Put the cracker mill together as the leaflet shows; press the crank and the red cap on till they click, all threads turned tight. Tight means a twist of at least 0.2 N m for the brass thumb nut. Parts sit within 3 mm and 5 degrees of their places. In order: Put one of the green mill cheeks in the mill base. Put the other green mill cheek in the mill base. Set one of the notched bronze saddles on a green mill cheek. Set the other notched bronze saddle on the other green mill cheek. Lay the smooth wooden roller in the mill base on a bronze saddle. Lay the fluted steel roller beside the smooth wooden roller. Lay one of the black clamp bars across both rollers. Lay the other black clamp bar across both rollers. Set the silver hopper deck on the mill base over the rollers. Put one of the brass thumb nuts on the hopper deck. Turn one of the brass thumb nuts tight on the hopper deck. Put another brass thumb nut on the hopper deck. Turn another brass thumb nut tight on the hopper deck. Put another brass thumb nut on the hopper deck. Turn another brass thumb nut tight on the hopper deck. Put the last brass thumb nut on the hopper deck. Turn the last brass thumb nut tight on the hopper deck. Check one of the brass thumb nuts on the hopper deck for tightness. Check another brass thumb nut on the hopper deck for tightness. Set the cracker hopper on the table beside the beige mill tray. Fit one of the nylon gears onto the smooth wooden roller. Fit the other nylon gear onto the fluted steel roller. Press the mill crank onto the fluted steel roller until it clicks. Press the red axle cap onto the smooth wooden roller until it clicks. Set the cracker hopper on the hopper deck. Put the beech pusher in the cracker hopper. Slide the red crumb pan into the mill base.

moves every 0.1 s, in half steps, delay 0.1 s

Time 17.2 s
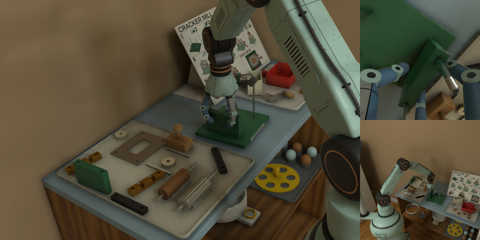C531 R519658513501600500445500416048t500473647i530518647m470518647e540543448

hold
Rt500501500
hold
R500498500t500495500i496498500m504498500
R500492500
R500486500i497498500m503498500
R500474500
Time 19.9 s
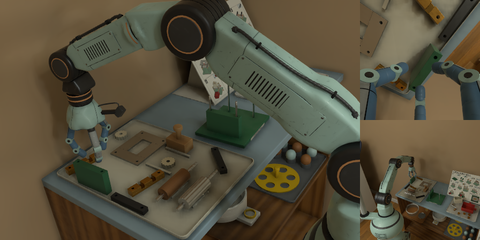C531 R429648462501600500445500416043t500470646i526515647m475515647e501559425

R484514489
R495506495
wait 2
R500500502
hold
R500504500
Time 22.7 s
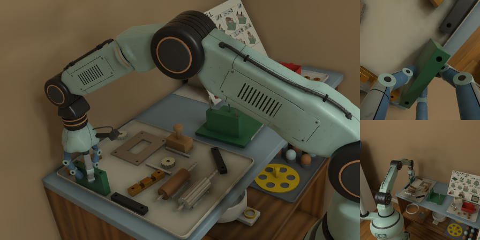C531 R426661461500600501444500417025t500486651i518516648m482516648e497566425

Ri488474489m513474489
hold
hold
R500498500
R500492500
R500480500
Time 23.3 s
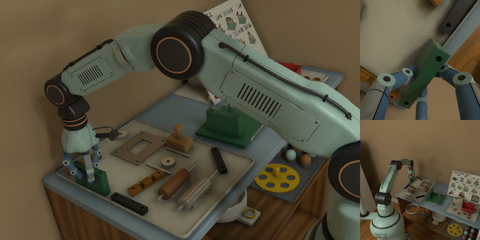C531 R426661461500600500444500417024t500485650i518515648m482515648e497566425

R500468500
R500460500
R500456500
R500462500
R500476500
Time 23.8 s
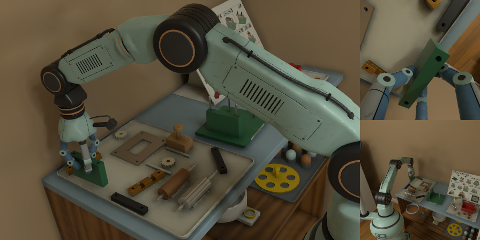C531 R426651461500600500444500417024t500485650i518515648m482515648e499562424

R500488500
R500494500
hold
hold
R511490508
R524482516
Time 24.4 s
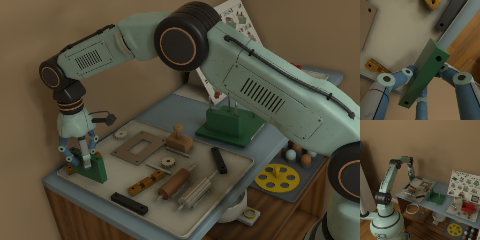C531 R426650461500600500444500417024t500485650i518515648m482515648e500561424

R542468529
R556458540
R570446552
R581442558
R589440562
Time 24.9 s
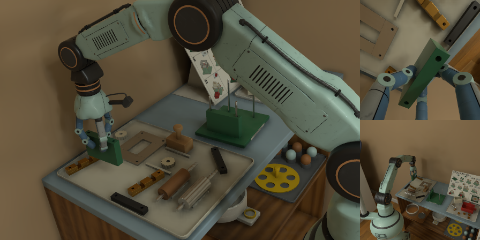C531 R441639472500600500444500417024t500485650i518515648m482515648e512549427

R591442564
R592446566500498498500
R592452566
R592460566
R596464569
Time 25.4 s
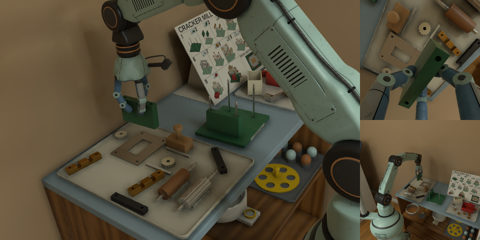C531 R466625489500600500445500417024t500485650i518514648m482515648e526539431

R598470569
R596480567
R598486569
R598490571
R600494571
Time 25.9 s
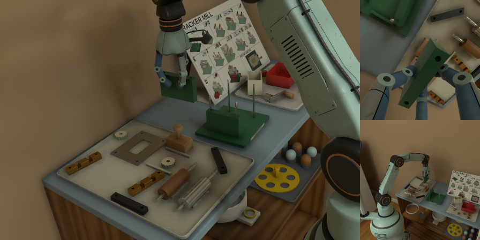C531 R490620506500600500445500417024t500485650i518514648m482515648e535537435

R598498569500498498500
R600498569
R598500569502500498500
R594502567
R585504561
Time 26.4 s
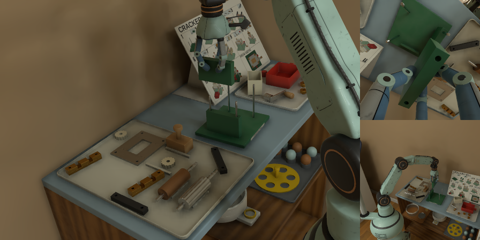C531 R521620528500600501445501416024t500485650i518514648m482515648e546541448

R567508548
R547512532
R526512516
R509510506
R504504503
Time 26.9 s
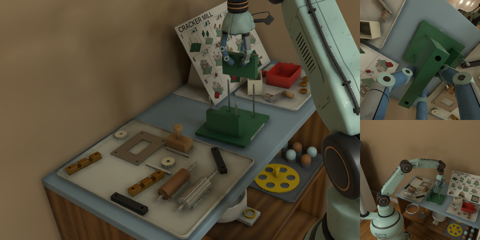C531 R535623538500600501445501416024t500485650i518514648m482515648e550545454

hold
R500498500
hold
hold
R500502498
R500506498
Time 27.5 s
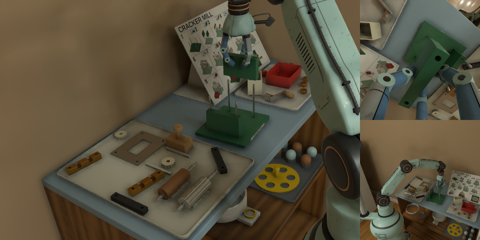C531 R535624538501600501445502416024t500485650i518514648m482515648e550545454

R500508498502500500500
R500508498
R498508498
R498508498
R500510500
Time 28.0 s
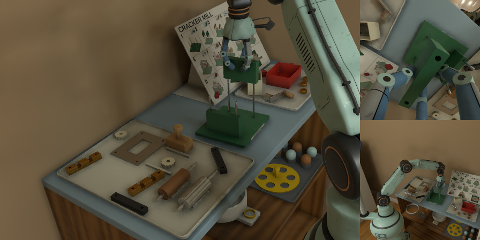C531 R535627538501600502445502416024t500485650i518514648m482515648e550545454

R500510500
R500508500
R500508500
R500508498
R500508498
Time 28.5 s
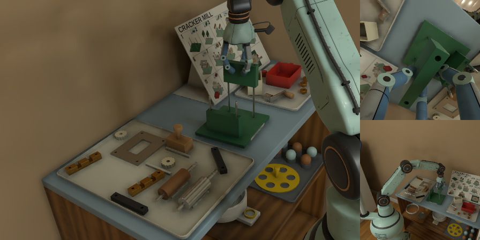C531 R535630538501600502445502416024t500485650i518514648m482515648e550545454

R500508500
R500508500
R500506500
hold
R500498500
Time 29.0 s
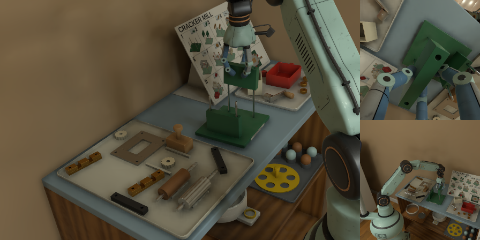C531 R535631538500600503445502416024t500485650i518514648m483515648e550546455

R500498500500500500500
hold
hold
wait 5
R500496500
hold
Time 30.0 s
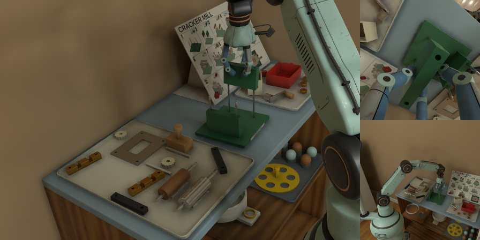C531 R535631538500600503445502416024t500485650i518514648m483514648e550545454

R502496500
R500494498
hold
R498498498
hold
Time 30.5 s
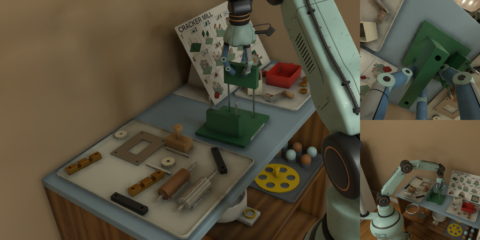C531 R535631538500600503445502416024t500485650i518514648m483514648e550545454

hold
R500500498
hold
R500500500
hold
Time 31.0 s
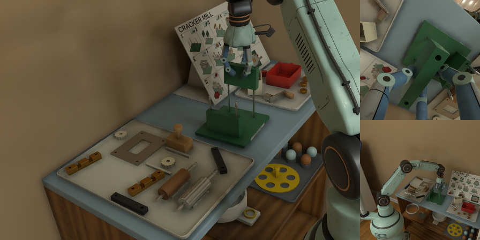C531 R535631537500600503445503416024t500485650i518514648m483514648e550545454

R498500500
hold
R498496502
hold
R500500500
hold
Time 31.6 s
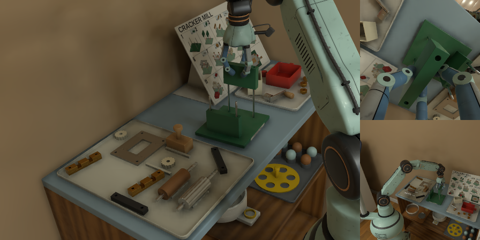C531 R535631538500600503445503416024t500485650i518514648m483514648e550545454

R500502498
hold
R500500502
R499498504
hold
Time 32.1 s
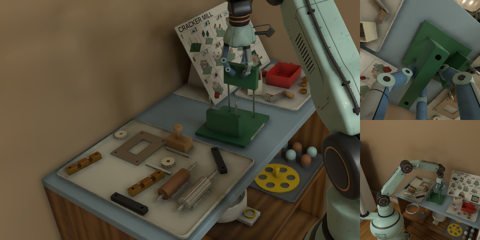C531 R535631538500600503445503416024t500485650i518514648m483514648e550546455

R500500500
hold
R500498498
R500500498
hold
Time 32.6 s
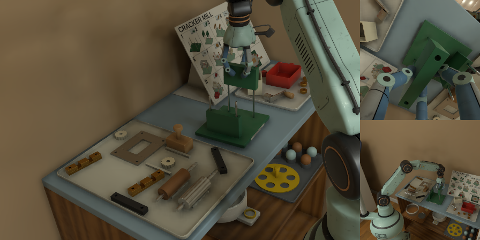C531 R535632538500600503445502416024t500485650i518514648m483514648e550546455

R500500500
R500500500498500498500
R500500500
R500500500
R500500500
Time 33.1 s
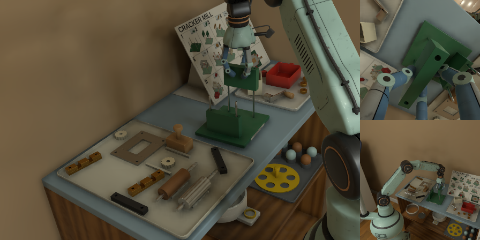C531 R535632538501600502445502416024t500485650i518514648m483514648e550546455

R500500498498500498500
R500500498
R500500500
R500500500
R500500500
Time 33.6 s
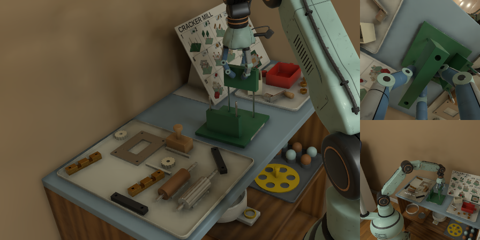C531 R535633538502600501445502416024t500485650i518514648m483514648e549547456

R500500500
R500500498498500498500
R500500498
R500502500
hold
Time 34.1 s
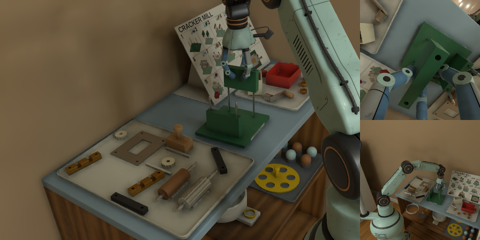C531 R535634538503600501445502416024t500485650i518514648m483514648e549548456

R500500498
R500500498
R500500500
R500500500
R500500500
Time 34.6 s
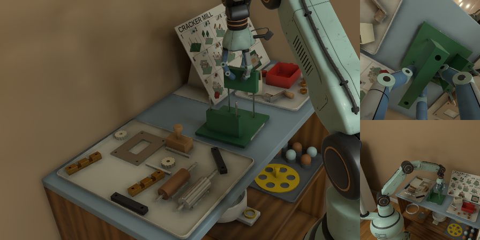C531 R535635538503600501445502416024t500485650i518514648m483514648e549548456

R500500500
R500502500
hold
R500500498
R500500498
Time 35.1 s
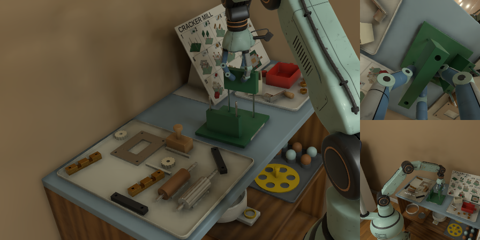C531 R535636538503600500445502416024t500485650i518514648m483514648e549548457

hold
R500500500498502498500
R500502500
hold
R502500498
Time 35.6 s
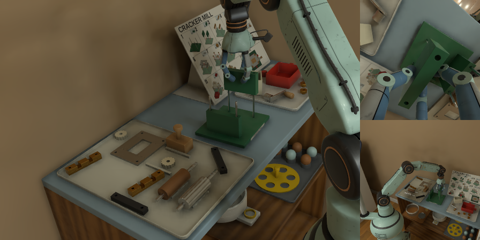C531 R535636538504600500445502417024t500485650i518514648m483514648e549549457

hold
R500500500
hold
R500500500
R500500498
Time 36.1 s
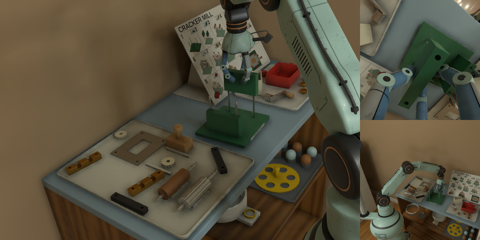C531 R535637538504600500445502417024t500485650i518514648m483514648e549549457

R500500498
R500500500
R500500500
R500500500
R500500498
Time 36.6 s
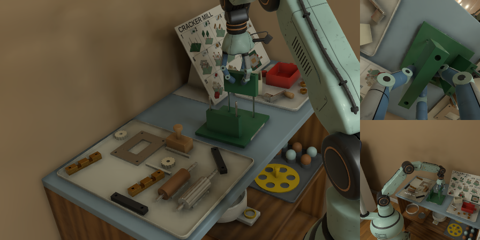C531 R535638538504600500445502417024t500485650i518514648m483514648e548549458

R500500498
R500500500
R500500500
R500500500
R500500498500498498500
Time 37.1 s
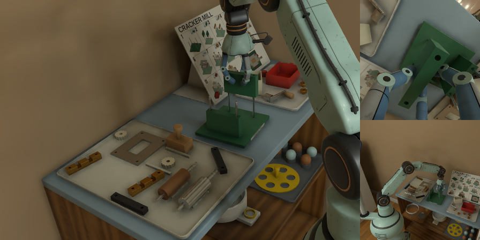C531 R535638538504600500445502417024t500485650i518514648m483514648e548549458

R500500498
R500500500
R502502500
hold
R500500498
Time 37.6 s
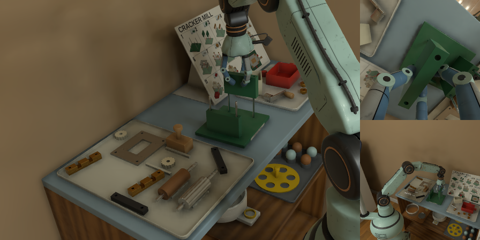C531 R535639538505600500445503416024t500485650i518514648m483514648e548550458

R500500498
R500500500
R500500500
R500502500
hold
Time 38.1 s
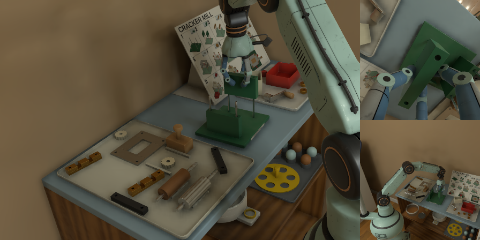C531 R535640538505600500445503416024t500485650i518514648m483514648e548550458

R500500498
R500500498
R500500500
R500500500
R500500500
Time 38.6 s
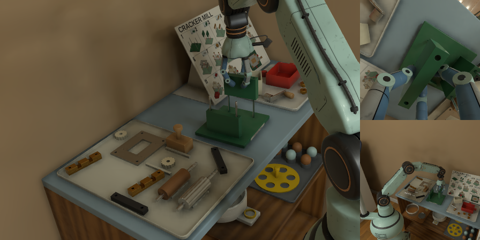C531 R535641538505600500445503416024t500485650i518514648m483514648e548550458

R500500500
R500500500498500500500
R500502498
hold
R500500500
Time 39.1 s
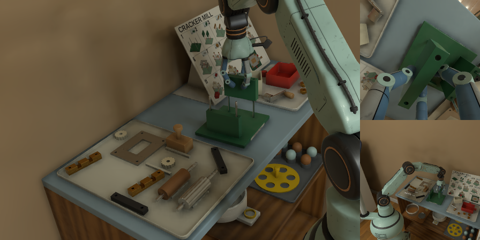C531 R535642538505600499445502416024t500485650i518514648m483514648e548551459

R500500500
hold
R500500498
R500500498500500498500
hold
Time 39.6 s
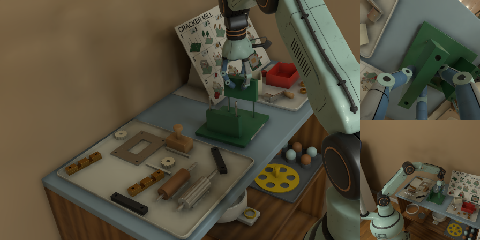C531 R535642538505600500445503416024t500485650i518514648m483514648e548551459

hold
R500506500
R500516500
R500530498
R500540498
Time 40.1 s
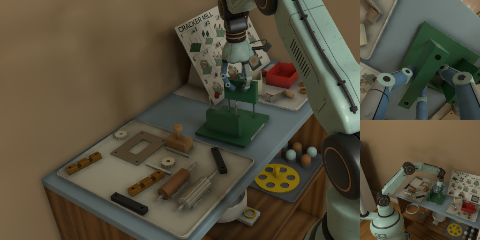C531 R535646538506600499445503416024t500485650i518514648m483514648e547552460

R500546500
R500546500
R500538498
R500526498
R500516500
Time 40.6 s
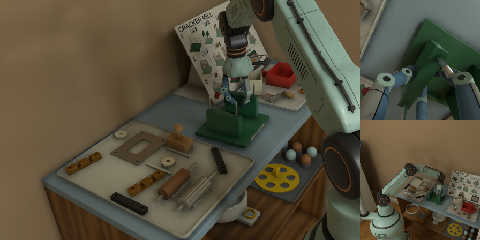C531 R535657538506600499445503416024t500485650i518514648m483514648e546556463

R500506500
hold
Rt500512493i497492497m501492498
Rt500518488i496488496m501488497
R500502500t500522485i494484494m501484495
Rt500510491i505496498m490497499
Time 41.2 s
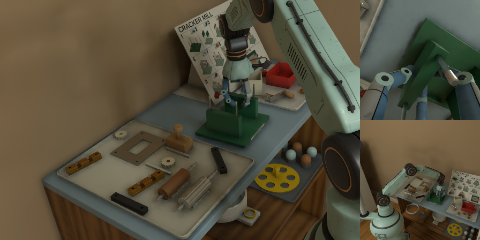C531 R535658538506600500445503416025t500484649i518514648m483514647e546557463

Rt500489496i513501499m485500499
Rt500489496i514502499m485502500
Rt500485498i516505500m484506500
Rt500487503i514510501m488512501
R500502500t500496504i501505501m500506501
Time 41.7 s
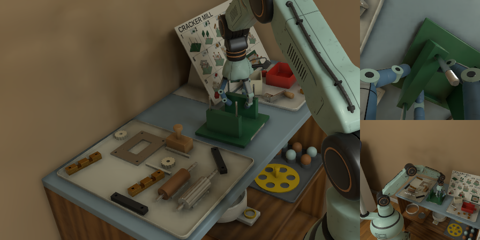C531 R535658538506600499445503416056t500470644i534517646m465518646e546557463

Rt500505503i494499501m507499501
Rt500508500i492496500m508494500
Rt500506499i495496499
Rt500504499m503497499
hold
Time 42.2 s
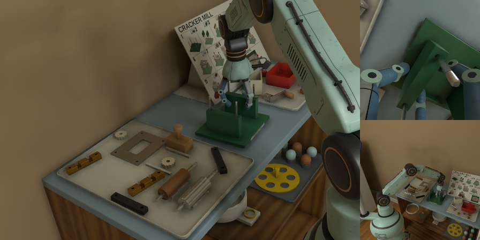C531 R535658538506600499445503416050t500473647i530518647m469519647e546557463

hold
R500494500t500496500i496497500m504497500
R500486500
R498474500t500496500i497498500
R496464499500502500500
R489450492500506500500
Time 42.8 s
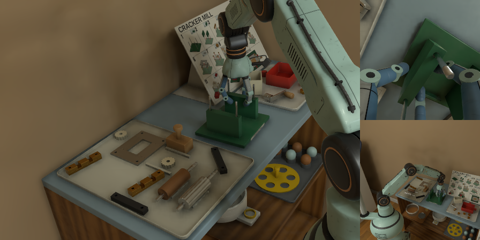C531 R534654538506600500445503416044t500471647i526515647m474515647e547555462

R481440483500512500500
R469432468502522500500
R457428454502532500500
R445434442502540502500
R434442432502546502500
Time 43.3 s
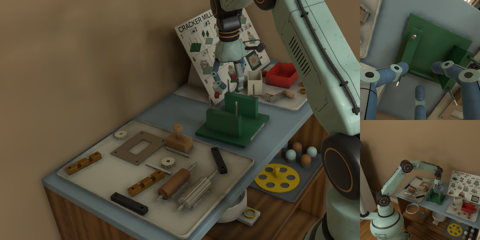C531 R526637530505600500429504429043t500470647i526515646m475515647e544543450

R428458423502552502500
R426474421502554500500
R422486418500556502500
R419496415500558502500
R419500413502558502500
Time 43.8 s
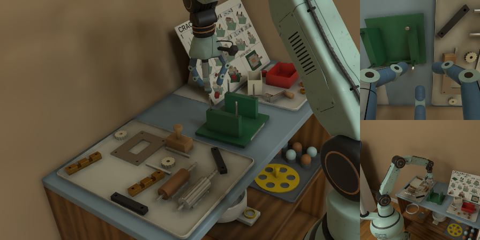C531 R508629510504600500405503468043t500470647i526515646m475515647e540536437

R417500413502560502500
R421500416502558502500
R421506416502558502500
R424516418499556504500
R426528421499554504500
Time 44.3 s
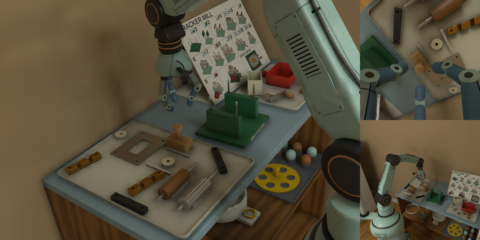C531 R484629484502600501404502528043t500470647i526515646m475515647e533532423

R431548428500550502500
R440566435500544502500
R448578447500538502500
R455588452500534502500
R466580464499526504500
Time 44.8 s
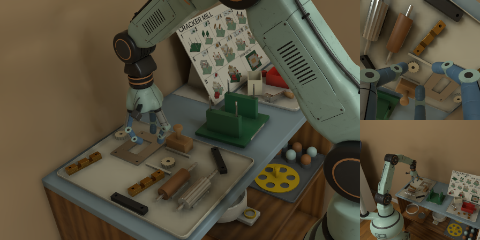C531 R467646466501600500424501565043t500470647i526515646m475515647e522538422

R476564474499518504500
R489544484500510502500
R493526491
R496512497500502500500
hold
